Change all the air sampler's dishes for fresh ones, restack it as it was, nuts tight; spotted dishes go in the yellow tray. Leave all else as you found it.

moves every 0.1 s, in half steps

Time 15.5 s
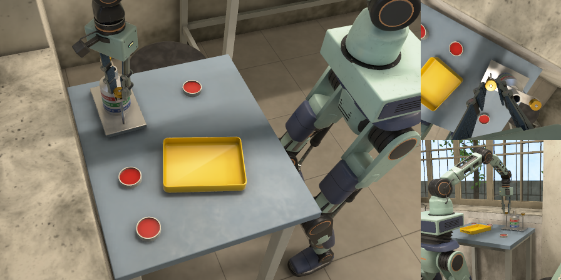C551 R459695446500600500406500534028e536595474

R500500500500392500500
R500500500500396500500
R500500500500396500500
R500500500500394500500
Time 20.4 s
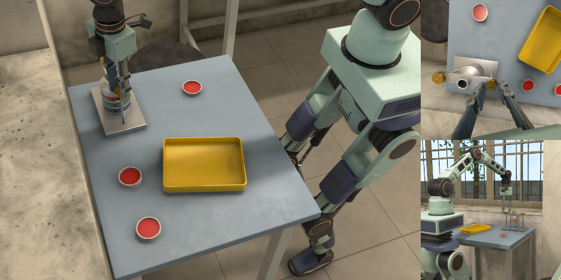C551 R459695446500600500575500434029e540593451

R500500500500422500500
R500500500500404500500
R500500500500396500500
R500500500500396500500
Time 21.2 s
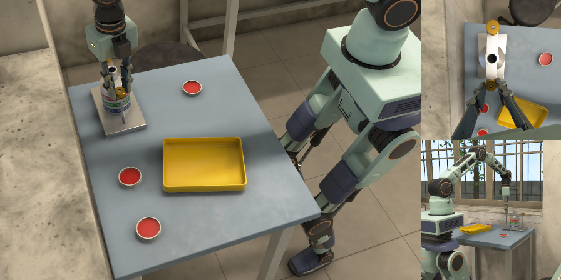C551 R459695446500600500570500572028e539592462

R500500500502394499500
R500500500502394499500
R501500502502394499500
R501500502502394499500
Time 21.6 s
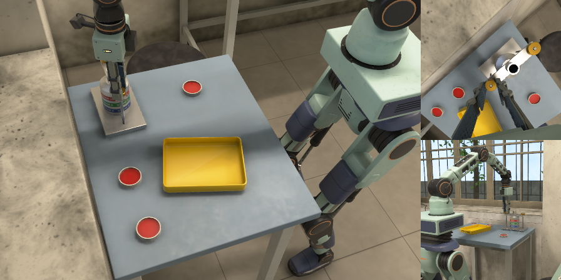C551 R459695446500600500497500600028e538592467

R501500502502394499500
R501500502502394499500
R501500502502396499500
R501500502502394499500
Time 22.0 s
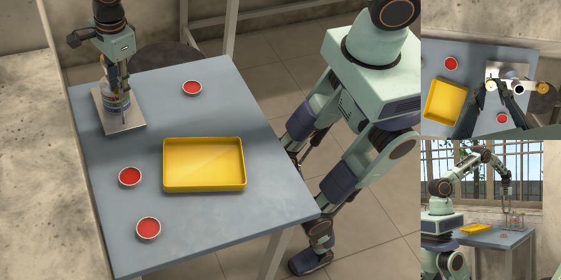C551 R459695446500600500426500568028e537594472

R501500502502394499500e494512529
R501500502500394500500
R501500502500394500500
R500500500501394502500
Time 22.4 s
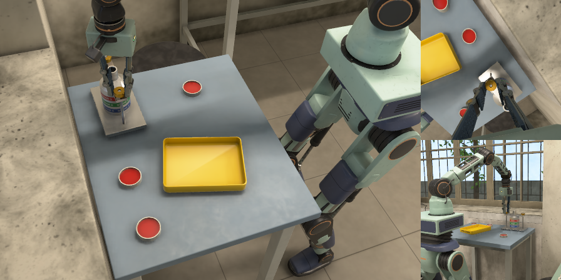C551 R459695445500600500400500493028e536596477

R500500500500396500500
R498500501500396500500
R498500501500392500500
R500500500501394502500
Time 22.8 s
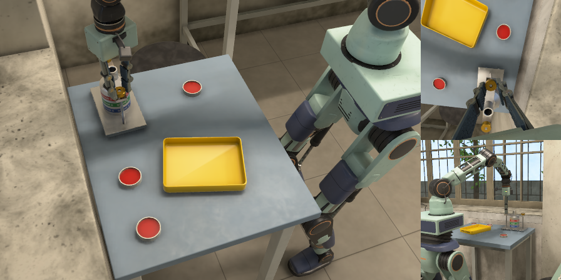C551 R459695445500600500428500430028e535599482

R500500500501396502500
R500500500500404500500e493518522
R498500501500440500500
R498500501500478500500
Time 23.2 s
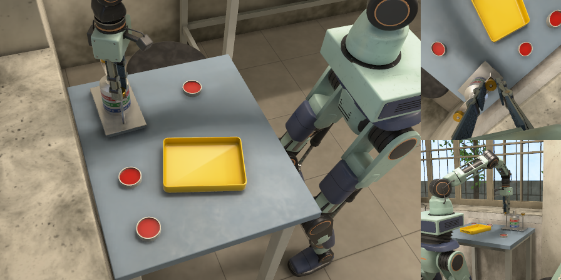C551 R459695446500600500487500401028e534601486

hold
R500500500500500500500
R500500500500504500511
R500500500500526500500
R500500500500552500500
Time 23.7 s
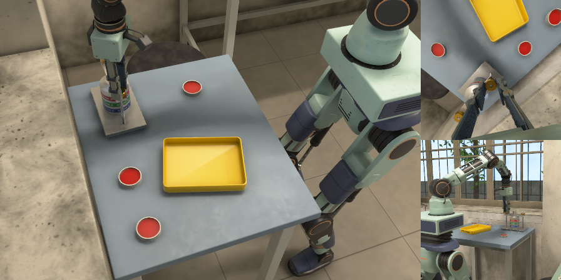C551 R459695446500600500479500402034e534601485

R499500498500576500500
R499500498500596500500
R500500500500604500500
R502500499500604500500
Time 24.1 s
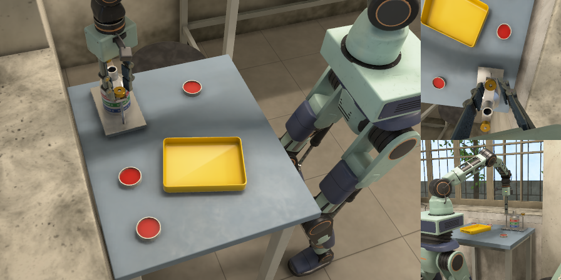C551 R459695446500600500422500437039e535598481

R502500499500604500500
R500500500498606501500
R498498501498606501500e504492486
R500500500499606498500
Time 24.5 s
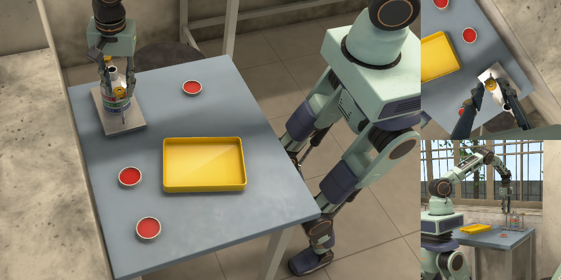C551 R459695446500600500400500501039e536596477

R500500500499606498500
R500500500500604500500
R500500500500604500500
R500500500500606500500
